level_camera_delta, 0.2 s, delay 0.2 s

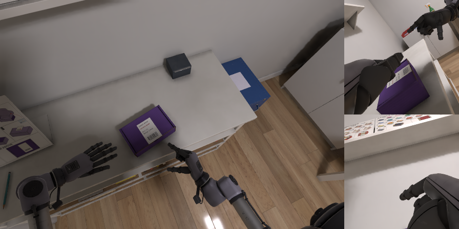R -6 705 131, -89 31 33, 8 -62 78, 71, tips 15 -12 123, 26 104 125, 5 43 74, -11 40 66, -27 38 60. L -298 722 95, 28 94 20, -76 34 -56, 28, tips 56 -104 75, 30 -140 101, 5 -153 102, -20 -145 97, -44 -122 85. Base. Camera 1662, 0 91 42, 100 0 0

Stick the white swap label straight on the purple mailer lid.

done
